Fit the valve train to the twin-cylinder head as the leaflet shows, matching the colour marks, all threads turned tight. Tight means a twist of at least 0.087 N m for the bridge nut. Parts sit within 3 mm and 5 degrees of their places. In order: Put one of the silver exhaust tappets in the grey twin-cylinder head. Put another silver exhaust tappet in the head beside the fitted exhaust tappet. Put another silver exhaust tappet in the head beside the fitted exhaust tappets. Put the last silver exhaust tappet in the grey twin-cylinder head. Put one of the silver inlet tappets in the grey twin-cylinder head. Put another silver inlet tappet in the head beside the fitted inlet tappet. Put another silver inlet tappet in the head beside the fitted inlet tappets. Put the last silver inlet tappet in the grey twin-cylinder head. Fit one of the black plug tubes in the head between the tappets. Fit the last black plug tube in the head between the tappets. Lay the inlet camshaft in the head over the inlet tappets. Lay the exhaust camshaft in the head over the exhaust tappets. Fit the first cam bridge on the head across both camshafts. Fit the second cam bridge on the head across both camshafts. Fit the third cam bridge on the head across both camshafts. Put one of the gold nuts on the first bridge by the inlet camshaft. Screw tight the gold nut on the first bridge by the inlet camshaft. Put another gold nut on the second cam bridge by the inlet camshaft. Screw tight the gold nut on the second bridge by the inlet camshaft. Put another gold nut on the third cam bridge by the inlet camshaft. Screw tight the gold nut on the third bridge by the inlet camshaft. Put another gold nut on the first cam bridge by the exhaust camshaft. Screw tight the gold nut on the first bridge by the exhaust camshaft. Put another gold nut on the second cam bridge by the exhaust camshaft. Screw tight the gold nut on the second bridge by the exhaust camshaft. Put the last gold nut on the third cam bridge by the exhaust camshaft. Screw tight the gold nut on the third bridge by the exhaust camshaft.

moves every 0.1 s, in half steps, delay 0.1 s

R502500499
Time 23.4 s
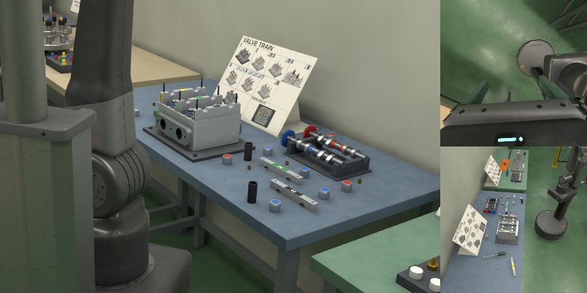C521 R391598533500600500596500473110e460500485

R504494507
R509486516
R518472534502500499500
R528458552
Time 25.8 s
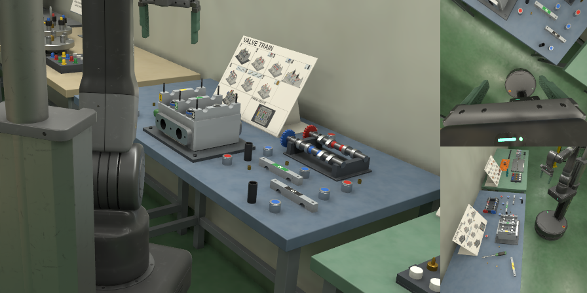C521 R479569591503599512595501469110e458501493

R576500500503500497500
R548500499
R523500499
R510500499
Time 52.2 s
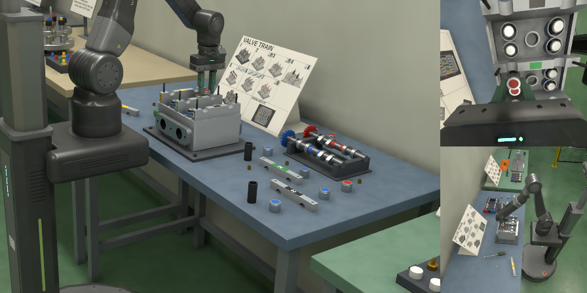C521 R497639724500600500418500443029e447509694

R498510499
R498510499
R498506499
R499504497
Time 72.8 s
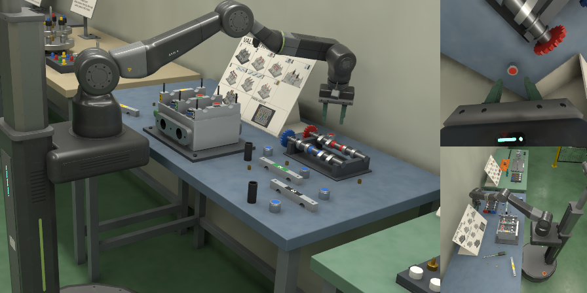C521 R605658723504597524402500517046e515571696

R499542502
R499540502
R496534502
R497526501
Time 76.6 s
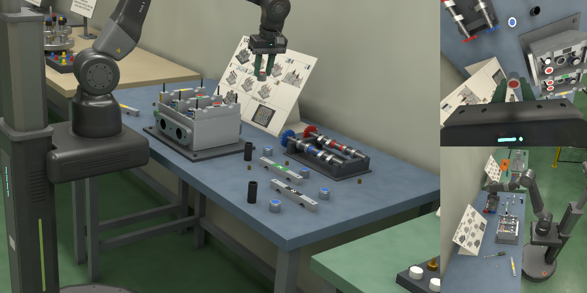C521 R536616709491597522408501461029e462511681

R393508477501474503500
R403534480500476500500
R420560483500480500500
R447578489499488502500
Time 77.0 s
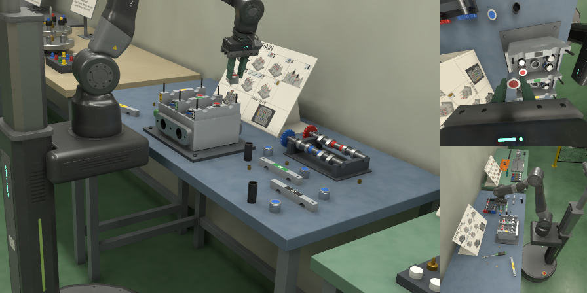C521 R517621705488597521415501447029e453507678

R473582494499494502500
R489562498
R496536499
R497516498
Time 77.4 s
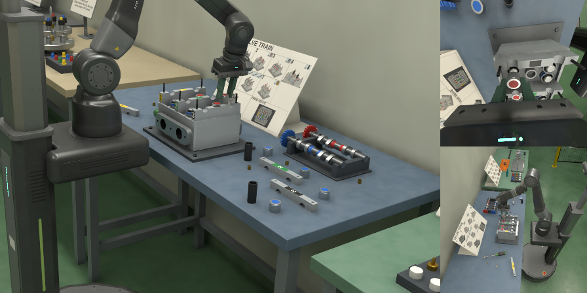C521 R512636704486597520418500443029e458509681

R498506499
R498502499
hold
hold
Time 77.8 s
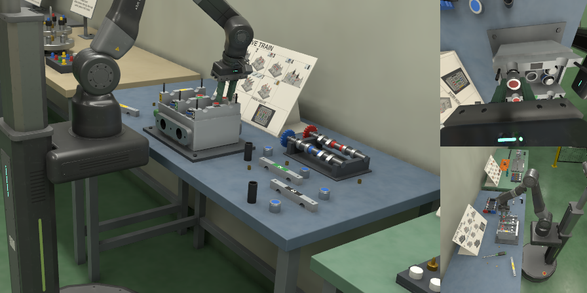C521 R512638704486597520418500443029e460510682

hold
hold
hold
R500500500
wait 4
R497502498
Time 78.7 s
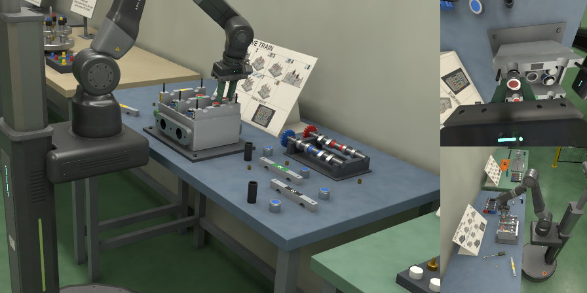C521 R512638704486597520418500443029e460510682

R497508498
R497510498
R498510499
R498510499
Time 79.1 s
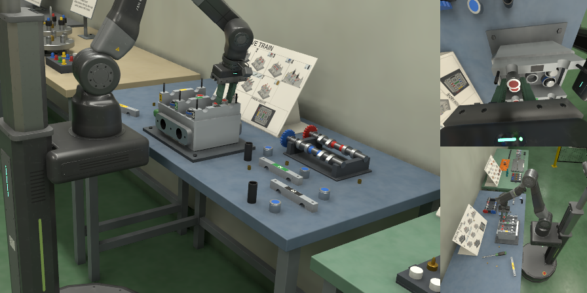C521 R512640703486597520418500443029e461511683

R498508499
R498504499
hold
R497502501
R496502502
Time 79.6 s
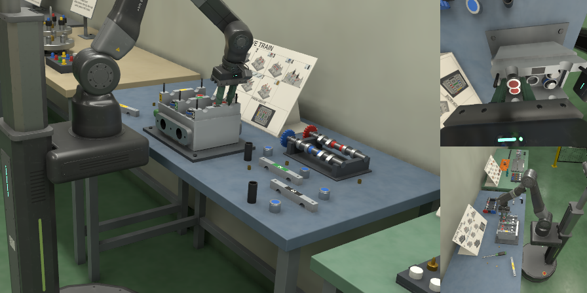C521 R512641703486597520418500443029e462512683

R499502502
R500500500500498500500
R498498499
R495500497
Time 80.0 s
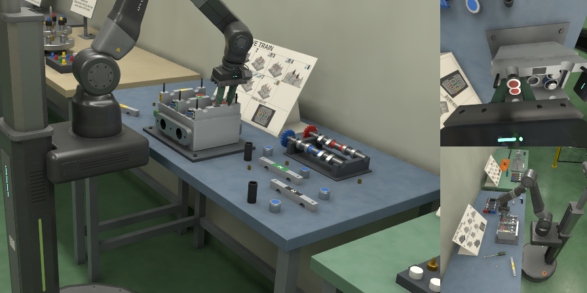C521 R512642704486597520418500442029e463512684

R497502498
R498506499
R498508499
R498506499
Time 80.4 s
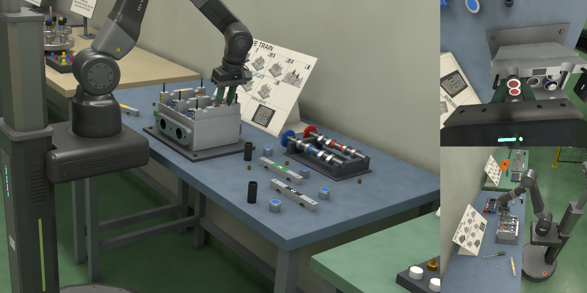C521 R512643704486597520418500442029e464512684

R498506499
R498506499
hold
hold
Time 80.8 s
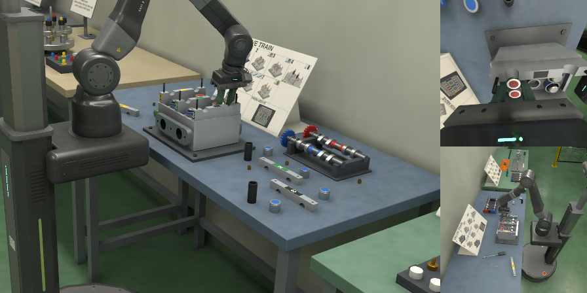C521 R512644704486597520418500442029e465513684

hold
R498500499501500498510
R498500499501500498509
hold
hold
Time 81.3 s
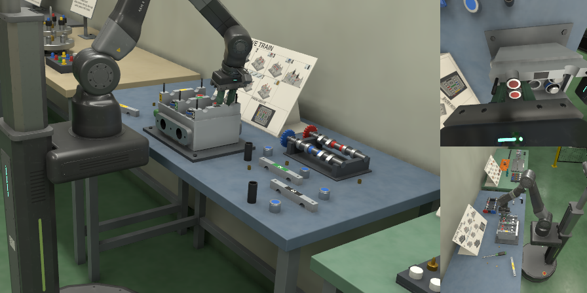C521 R512645704486597521418501442029e465513684

hold
hold
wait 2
R497486501
R498472499
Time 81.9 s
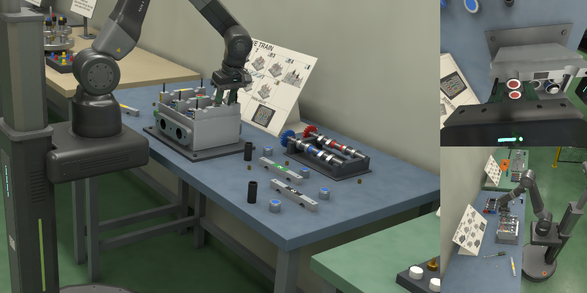C521 R512644703486597521418500442038e465513684

R501448498498498499500
R505430496498496499508
R518422488497488498500
R533428479495478497500
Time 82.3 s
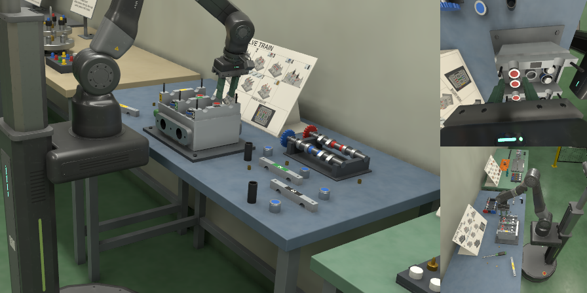C521 R513632703487597519420501440038e458509681

R553454470492466495500
R566484465489458491500
R577516460489454488500
R580538459492452487500
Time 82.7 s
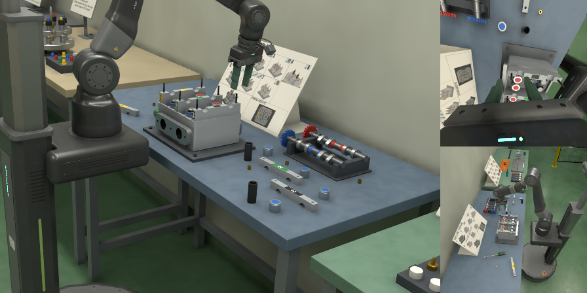C521 R525625696488599510438500421046e458509680

R576556461493454486500
R568568466494456487500
R559576469496462488500
R550582475496468488500
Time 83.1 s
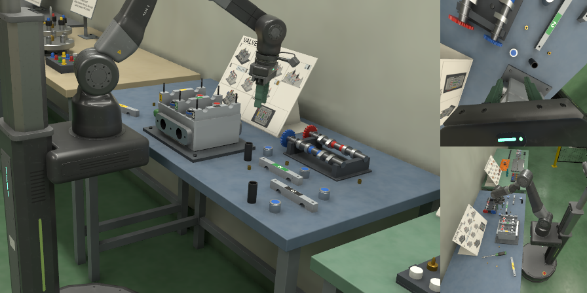C521 R541637688495600502468500405046e473517682

R535582483497478491500
R520576487499486494500
R509556494
R501534498
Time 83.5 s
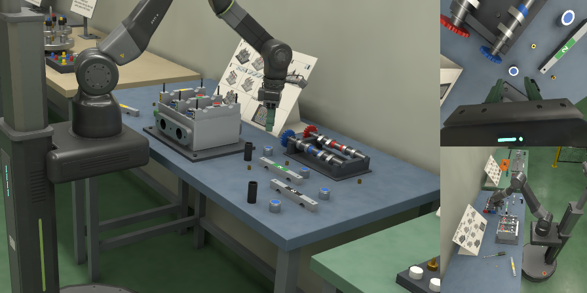C521 R549655685500600500482500402046e487527684

R497516501
hold
hold
hold
R497508501
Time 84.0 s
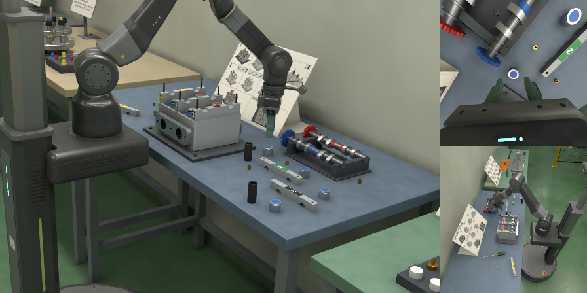C521 R549657685500600500482500402046e488529684

R496520502
R494534501
R494544501
R496542499
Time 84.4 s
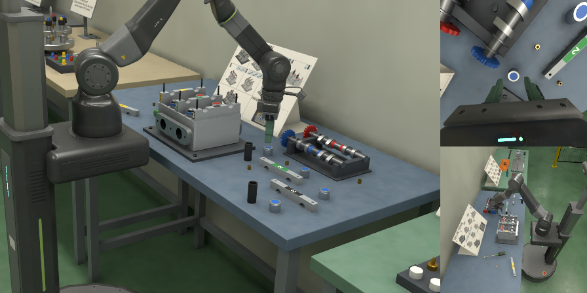C521 R548663685500600500482500402046e490531685

R497534501
R497526501
R497520501
hold
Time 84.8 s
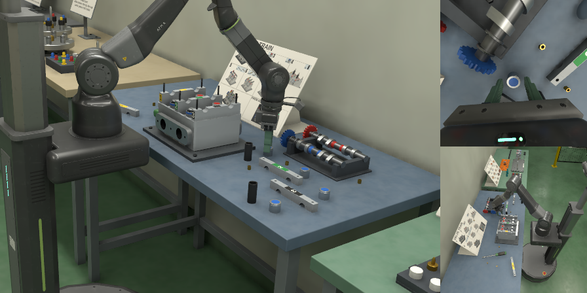C521 R548671685500600500482500402046e495536686

R498500499
R498498499498500499460
R497498501498500499460
R497500501500498500460
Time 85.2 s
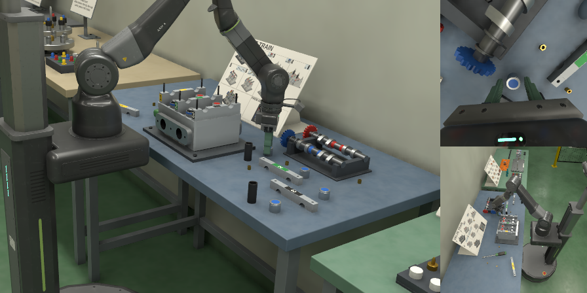C521 R548671685500600500482500402046e495536687

hold
R498498499500500500467
R497498501
hold
hold
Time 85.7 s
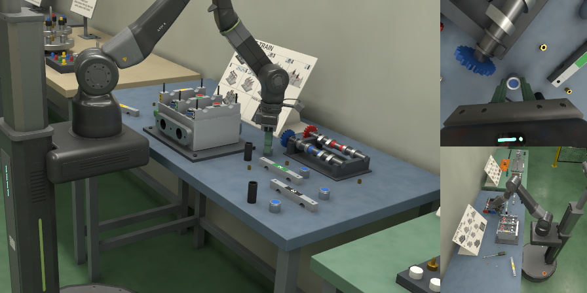C521 R548671685500600500483500401029e496536687

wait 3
R498486499
R496468499
R489444498500502500500
R479424498500504500500
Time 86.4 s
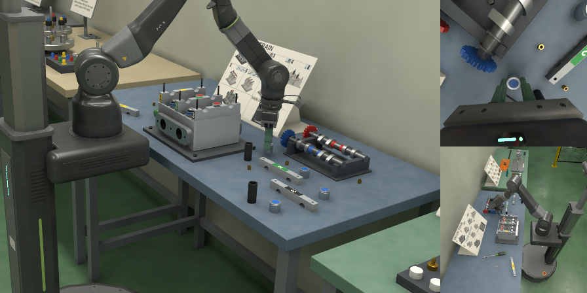C521 R548665685500600500482500402029e492532685

R463412495500508500500
R448412492500512500500
R433416492500516500500
R427422495500518500500
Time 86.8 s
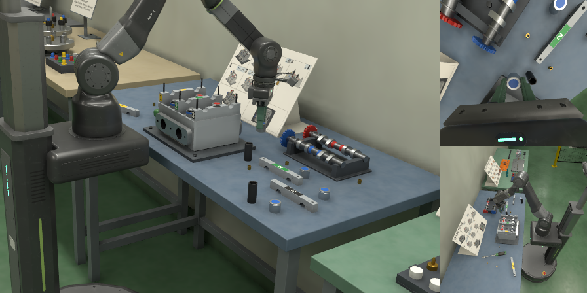C521 R539649683501600500476500403029e480522683

R420428498500518500500
R416434500499520502500
R414440508499522502500
R412444514500522500500
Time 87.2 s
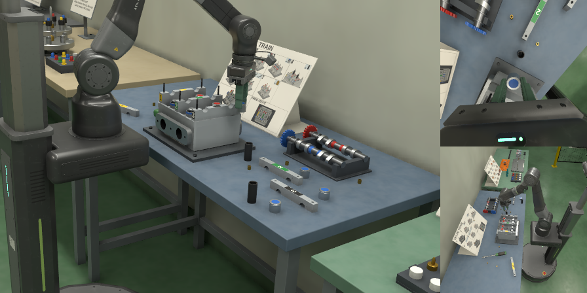C521 R520632683501600499460500409029e455508677

R409448522500524500500
R409452529502526501500
R411460537501526503500
R412466547501526503500
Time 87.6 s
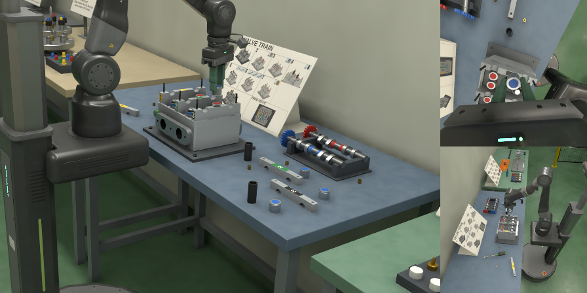C521 R503623688501600500445500416029e438503674

R417476558500526500500
R419484564500528500500
R424498572502526501500
R431512576502524501500
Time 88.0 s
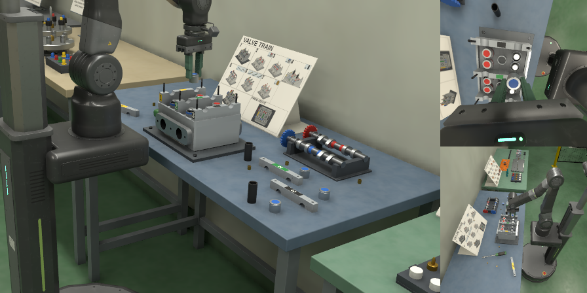C521 R483619703501600499428500431029e422501668

R441532576502522501500
R454552570502520501500
R470570550502514501500
R484574528502508501500
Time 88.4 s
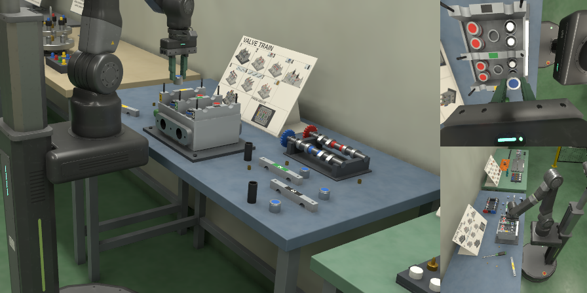C521 R473629716501600499419500441029e426501676

R494556513
R499534504
R500516500
R498508499
